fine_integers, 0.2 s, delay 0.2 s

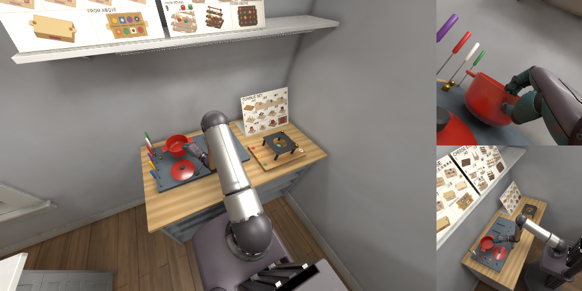R 637 82 114, 74 38 -56, 49 25 83, 6, tips 15 35 123, 24 58 125, 9 53 126, -10 38 59, -21 40 53. Base. Camera 16 124 832, 60 -26 -76, -39 -92 0
63742,8163,11385,12554,20537,10983,573,1498,3455,12328,2367,5752,12473,897,5304,12559,-962,3823,5862,-2118,4002,5266,0,0,0

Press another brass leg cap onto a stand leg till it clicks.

58161,-770,13995,12764,20438,10951,0,1833,5861,11354,2188,4824,12088,540,4026,11697,-973,3813,5855,-2091,3993,5313,-7,5,0
